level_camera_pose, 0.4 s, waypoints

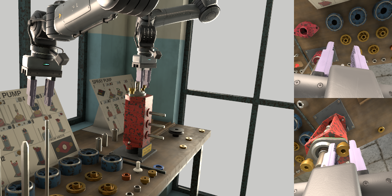R -5 167 1177, -1 100 0, 72 0 70, 26. L -291 176 783, -9 100 -1, 76 7 64, 36. Base. Camera 452, 1 18 98, 100 -7 0
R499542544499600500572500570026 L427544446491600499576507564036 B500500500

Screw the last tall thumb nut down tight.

R499542544499600500569500572041
